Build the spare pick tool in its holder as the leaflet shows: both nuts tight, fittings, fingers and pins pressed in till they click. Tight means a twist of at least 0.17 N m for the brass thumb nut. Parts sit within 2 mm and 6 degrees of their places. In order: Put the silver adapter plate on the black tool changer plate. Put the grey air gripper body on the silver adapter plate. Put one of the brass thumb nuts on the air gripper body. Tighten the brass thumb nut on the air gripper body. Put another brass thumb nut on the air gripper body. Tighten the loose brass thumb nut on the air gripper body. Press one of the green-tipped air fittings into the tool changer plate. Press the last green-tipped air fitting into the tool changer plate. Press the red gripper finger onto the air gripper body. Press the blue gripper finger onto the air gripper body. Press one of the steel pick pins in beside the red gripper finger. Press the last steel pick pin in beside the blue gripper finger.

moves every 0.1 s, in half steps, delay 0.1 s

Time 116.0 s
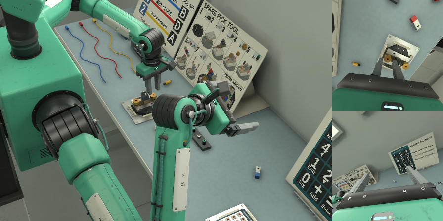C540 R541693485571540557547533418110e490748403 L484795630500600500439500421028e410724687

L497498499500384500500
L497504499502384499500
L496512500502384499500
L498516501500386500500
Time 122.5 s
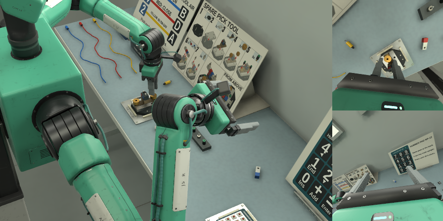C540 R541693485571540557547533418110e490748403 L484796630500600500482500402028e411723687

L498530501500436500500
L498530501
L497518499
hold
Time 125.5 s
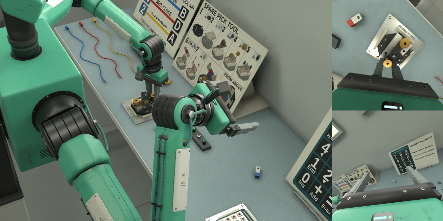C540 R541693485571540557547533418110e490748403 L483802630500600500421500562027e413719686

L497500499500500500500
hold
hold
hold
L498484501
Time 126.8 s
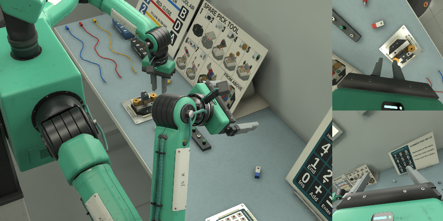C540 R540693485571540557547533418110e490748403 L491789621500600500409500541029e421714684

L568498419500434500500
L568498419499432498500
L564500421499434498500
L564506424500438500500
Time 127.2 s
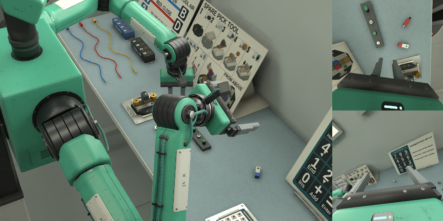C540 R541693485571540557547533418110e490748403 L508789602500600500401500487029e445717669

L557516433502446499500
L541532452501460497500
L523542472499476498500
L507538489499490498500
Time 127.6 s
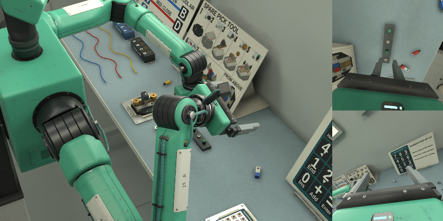C540 R541693484571540557547534418110e490748403 L518796591499600500409499458029e455722658

L501528497
L497520502
L497510502
L498504501
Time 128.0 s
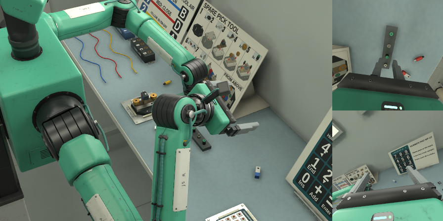C540 R541693485571540557547533418110e490748403 L518801590500600500410500457029e456725657

hold
hold
hold
L497498502500498500500
hold
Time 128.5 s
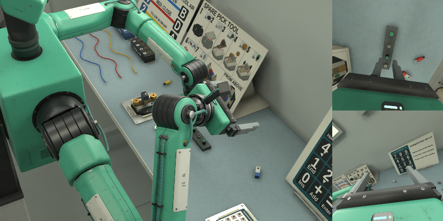C540 R541693485571540557547534418110e490748403 L519801590500600500410500457029e456725657

L498498501500500500500
hold
L497498499
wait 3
L498510504
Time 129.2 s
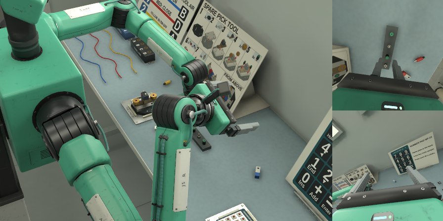C540 R541693485571540557547533418110e490748403 L519801590500600500410500456029e456725657

L499524505
L498532504
L497530502
L497520502
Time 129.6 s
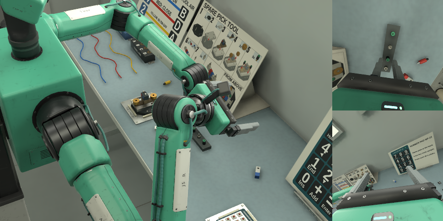C540 R541693485571540557547533418110e490748403 L519807591500600500410500457029e456728657

L498510501
hold
hold
L496498500500500500471
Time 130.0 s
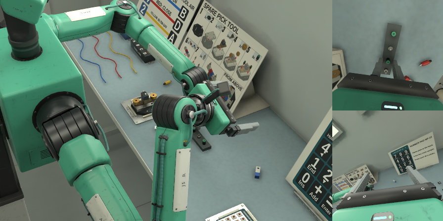C540 R541693485571540557547533418110e490748403 L519809591500600500410500457029e456729656

hold
hold
L498498501
hold
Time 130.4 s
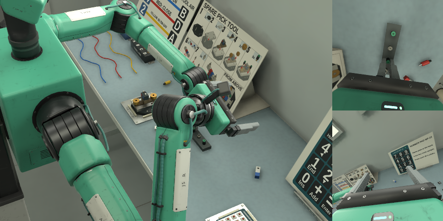C540 R541693485571540557547534418110e490748403 L519809591500600500410500457010e456729656

hold
hold
L497484499
L497466499
L497446502e501466506
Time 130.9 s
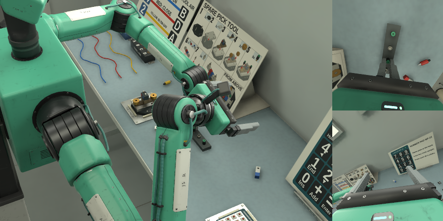C540 R541693485571540557547534418110e490748403 L519805590500600500410500457010e456728657

L494432506
L484426512
L470428523500498500500
L446446542
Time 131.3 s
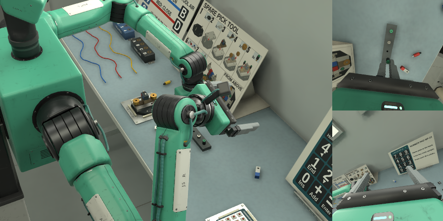C540 R541693485571540557547534418110e490748403 L517792592500600500410500456010e455721660

L424468560500498500500
L411486570500496500500
L408496572
L409500574499496503500
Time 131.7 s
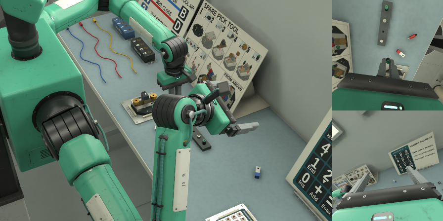C540 R540693485571540557547533418110e490748403 L499786607501600500411501454010e436716676

L409500574501496502500e402490555
L408500572500496500500e395492550
L411502570500496500500e391492545
L417510567
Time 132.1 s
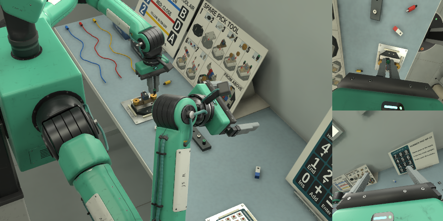C540 R541693485571540557547534418110e490748403 L480787622501600500413501451010e413714687

L426520559501496502500
L448538541
L468552524
L487546510
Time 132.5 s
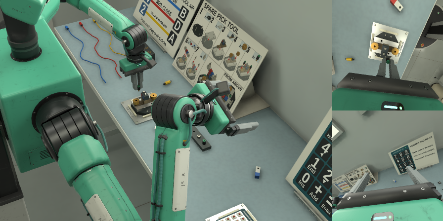C540 R540693485571540557547533418110e490748403 L469793631500600500413500450010e400716690

L495534503
L497522499
L497512499
hold
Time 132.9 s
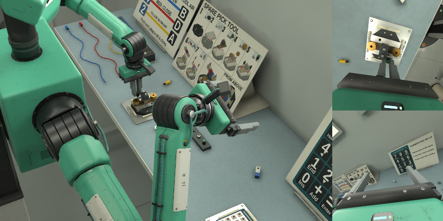C540 R541693485571540557547533418110e490748403 L468800632500600500413500450010e399720690

hold
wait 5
L502504496
L505506492
L503506493
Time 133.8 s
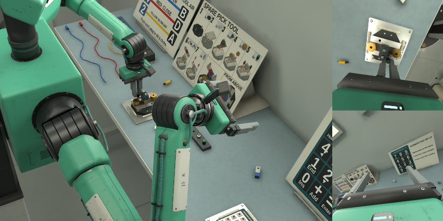C540 R540693485571540557547533418110e490748403 L468801632500600500413500450010e399720690

L499504498
L497504499
L497504499
L497506499
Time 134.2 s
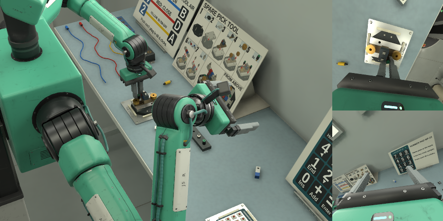C540 R541693485571540557547533418110e490748403 L469802631500600500413500450010e400721690

L497506499
hold
L498500501
hold
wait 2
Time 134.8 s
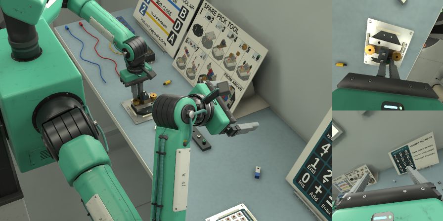C540 R541693485571540557547533418110e490748403 L469803631500600500413500450010e400721689

L497508499
L497516499
L498520501e506502499
L498524501
hold
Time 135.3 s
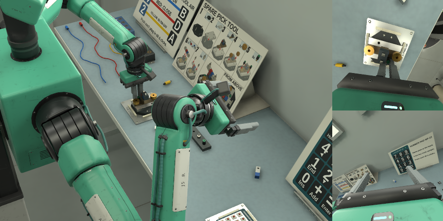C540 R540693485571540557547533418110e490748403 L469804631501600500413501450010e401721689

L498524501
hold
hold
hold
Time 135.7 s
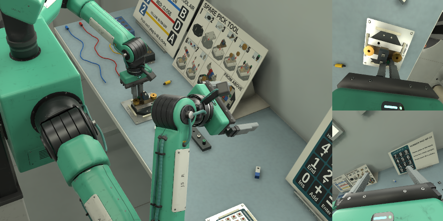C540 R540693485571540557547534418110e490748403 L469805631500600500413500450010e401721689

L498514501
L498508501
L498502501
L498496501
hold
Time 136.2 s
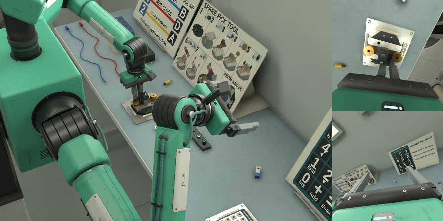C540 R541693485571540557547533418110e490748403 L469805631500600500413500450010e401721689

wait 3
L498496501
hold
L498496501500500500510
L498496501500500500509
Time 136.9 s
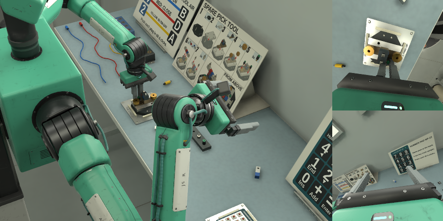C540 R541693485571540557547533418110e490748403 L469805631500600500413500450010e401721689

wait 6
L497500499
hold
hold
hold
L497486502
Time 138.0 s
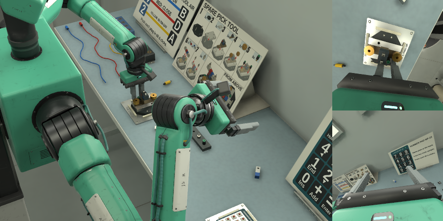C540 R541693485571540557547533418110e490748403 L469804631500600500413500450019e401721689

L495472503
L497456502
L498448501
L506448494
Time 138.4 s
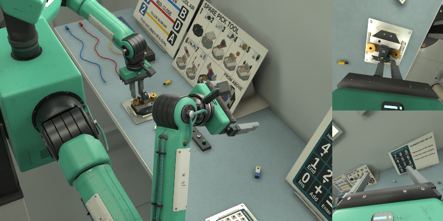C540 R541693485571540557547533418110e490748403 L468799631500600500413500450019e399719690

L516454481500500500509
L538470458
L559484439500502500500e593494476
L570494427500504500500e611500463
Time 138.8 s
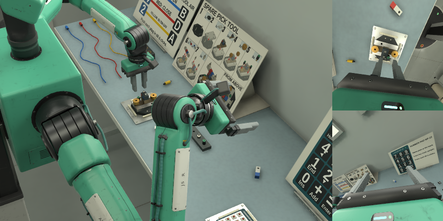C540 R540693485571540557547533418110e490748403 L473790627500600500413500450028e405716689

L573498423e610504457
L573500423499502498500
L573498423499502498500
L571496424500504500500
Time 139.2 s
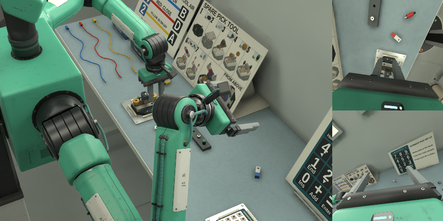C540 R541693485571540557547533418110e490748403 L491790609500600500412500452028e433717677

L574498422
L574498425499502498500
L572498426499502498500
L570498427499504498500
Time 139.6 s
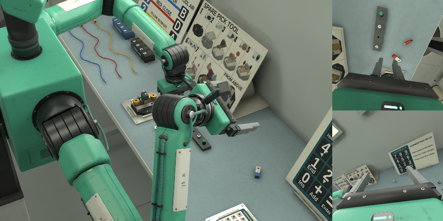C540 R541693485571540557547534418110e490748403 L507789592499600500411499454028e452719663

L571500424e572500419
L567508429499502498500e561504423
L560516438499502498500e550518428
L543530455e536526441
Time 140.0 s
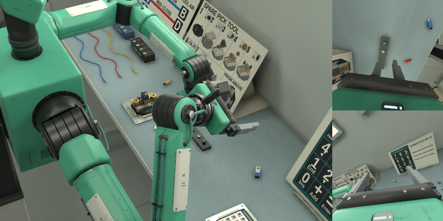C540 R541693485571540557547534418110e490748403 L522791576499600500410499456028e465721646

L525542476
L509540492
L500530500
L497518502
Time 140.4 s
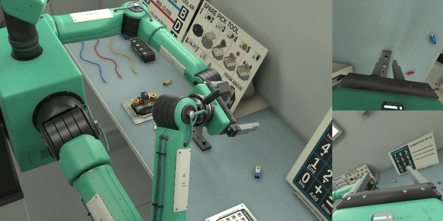C540 R541693485571540557547534418110e490748403 L528798571499600500410499456028e468725641

L496510500
L497504499
hold
hold
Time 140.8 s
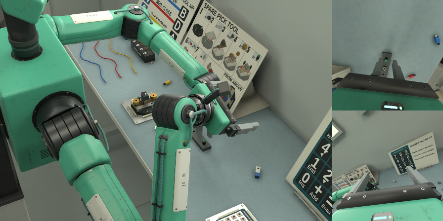C540 R541693485571540557547533418110e490748403 L528801571500600500410500456028e467726641

L497498502500502500500
hold
hold
hold
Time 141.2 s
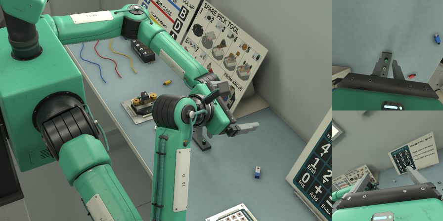C540 R541693485571540557547533418110e490748403 L528801571500600500410500457028e467726641

hold
hold
hold
L497496502
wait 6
L499512503
L502526503
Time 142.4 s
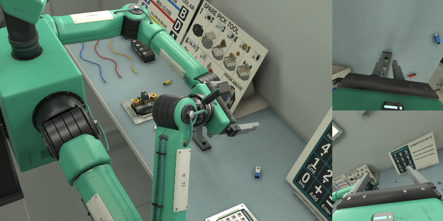C540 R541693485571540557547533418110e490748403 L528801571500600500410500457028e467727641

L502532503
L499528503
L497520502
L496512500
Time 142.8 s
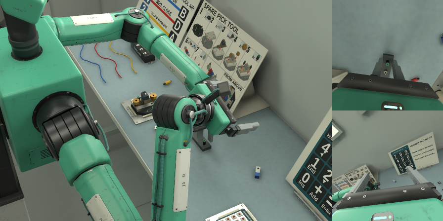C540 R541693485571540557547534418110e490748403 L528808572500600500410500457028e467730640

hold
hold
L498496501500500500472
hold
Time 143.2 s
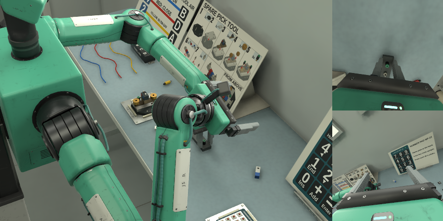C540 R541693485571540557547533418110e490748403 L528809572500600500410500457028e467731640

L498498501
hold
hold
hold
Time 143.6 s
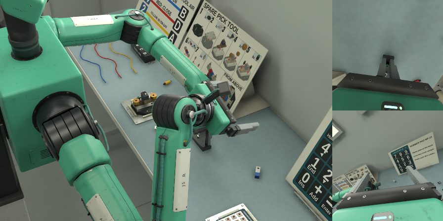C540 R541693485571540557547533418110e490748403 L528809572500600500410500457010e467730640

L497484499
L497470499
L497452502
L495440503
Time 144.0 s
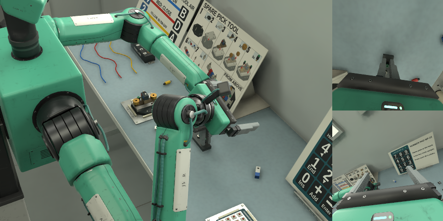C540 R541693485571540557547534418110e490748403 L528805572500600500410500457010e467728641

L492430510
L481428519500498500500
L464440538
L445456556500498500500
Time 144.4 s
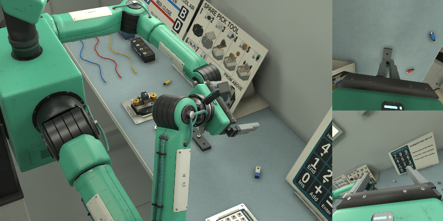C540 R541693485571540557547534418110e490748403 L526790574500600500410500456010e464720647

L433476571500498500500
L429492576500496500500
L427500580501496502500
L427500580501496502500
